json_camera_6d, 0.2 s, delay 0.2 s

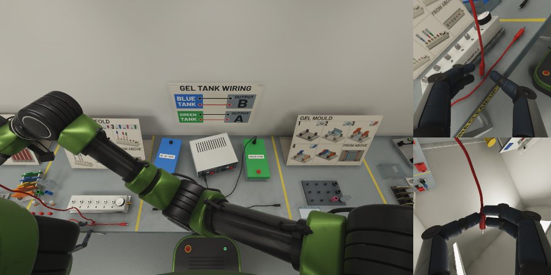R -498 70 390, -76 64 -11, 47 44 -76, 3, tips 0 -10 127, 12 9 130, -12 11 131. L -544 412 843, 44 -39 81, 58 81 7, 26, tips 0 22 145, 12 -21 146, -12 -21 146. Base. Head 0 57. Camera 1828, 0 -54 -84
{"right": {"position": [-0.498, 0.070, 0.390], "rotation": [0.441, 0.630, 0.639, 0.475, 0.440, -0.762], "gripper": 0.003, "thumb": [0.000, -0.010, 0.127], "index": [0.012, 0.009, 0.130], "middle": [-0.012, 0.011, 0.131]}, "left": {"position": [-0.544, 0.412, 0.843], "rotation": [0.684, -0.443, -0.579, 0.584, 0.809, 0.070], "gripper": 0.026, "thumb": [0.000, 0.022, 0.145], "index": [0.012, -0.021, 0.146], "middle": [-0.012, -0.021, 0.146]}, "base": [0.000, 0.000, 0.000], "head": [0.000, 1.001]}

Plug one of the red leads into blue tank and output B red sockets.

{"right": {"position": [-0.498, 0.070, 0.390], "rotation": [0.441, 0.630, 0.639, 0.475, 0.440, -0.762], "gripper": 0.000, "thumb": [0.000, -0.002, 0.122], "index": [0.012, 0.002, 0.126], "middle": [-0.012, 0.003, 0.126]}, "left": {"position": [-0.532, 0.402, 0.864], "rotation": [0.686, -0.443, -0.577, 0.583, 0.810, 0.070], "gripper": 0.027, "thumb": [0.000, 0.022, 0.145], "index": [0.012, -0.021, 0.146], "middle": [-0.012, -0.021, 0.146]}, "base": [0.000, 0.000, 0.000], "head": [0.001, 1.001]}
